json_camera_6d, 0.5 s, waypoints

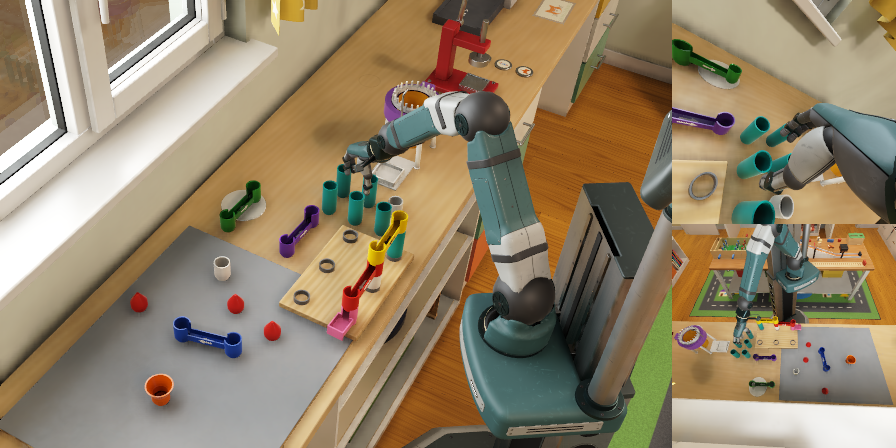R 54 -107 2161, -4 72 70, -48 -63 62, 66, tips 15 6 125, 21 88 125, 4 88 126. Base. Camera 1573, 5 -72 -70
{"arm": {"position": [0.054, -0.107, 2.161], "rotation": [-0.879, 0.303, -0.369, -0.475, -0.627, 0.617], "gripper": 0.066, "thumb": [0.015, 0.006, 0.125], "index": [0.021, 0.088, 0.125], "middle": [0.004, 0.088, 0.126]}, "base": [0.000, 0.000, 0.000]}

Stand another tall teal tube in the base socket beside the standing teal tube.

{"arm": {"position": [0.052, -0.092, 2.176], "rotation": [-0.880, 0.302, -0.367, -0.473, -0.630, 0.616], "gripper": 0.057, "thumb": [0.016, 0.010, 0.125], "index": [0.021, 0.083, 0.125], "middle": [0.004, 0.083, 0.126]}, "base": [0.000, 0.000, 0.000]}
